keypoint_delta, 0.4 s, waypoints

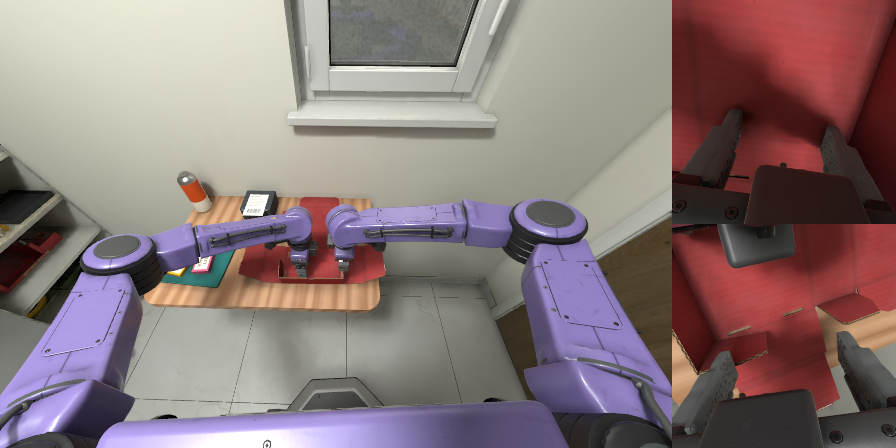R 25 582 380, 1 95 30, 6 -30 95, 92. L -102 661 383, 0 100 0, -7 0 -100, 73. Base. Camera 676, 0 77 64, 100 0 0

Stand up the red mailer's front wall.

R501513525501499478493511491 L499512500499499495500500504 B500500500
